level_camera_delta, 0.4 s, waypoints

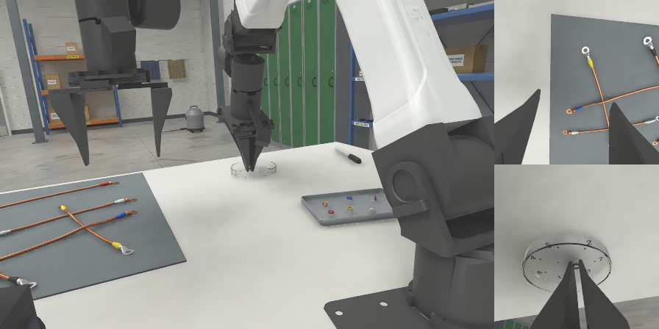R -4 174 647, -11 93 34, -94 1 -34, 7. L -148 78 388, 1 100 -1, -96 1 -29, 75. Camera 1042, -1 26 97, 100 6 0

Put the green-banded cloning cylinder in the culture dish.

R500503500500500500498 L500500500
